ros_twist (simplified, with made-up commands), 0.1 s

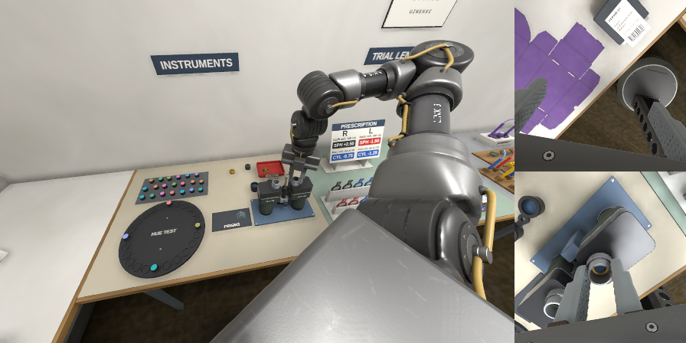R 349 -413 1033, 0 0 -100, -85 -52 0, 24. L 372 529 1269, 0 0 -100, 0 -100 0, 110. Base. Head -39 44. Camera 114 -52 1463, 56 -45 -70, -63 -78 0

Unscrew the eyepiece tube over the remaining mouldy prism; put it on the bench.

right_twist: {linear: {x: 0.000, y: 0.000, z: 0.000}, angular: {x: 0.00, y: 0.00, z: 0.00}}
right_gripper: {position: 0.039}
left_twist: {linear: {x: 0.000, y: 0.000, z: 0.000}, angular: {x: 0.00, y: 0.00, z: 0.00}}
left_gripper: {position: 0.110}
cmd_vel: {linear: {x: 0.000, y: 0.000}, angular: {z: 0.00}}
head: {pan: 0.00, tilt: 0.00}
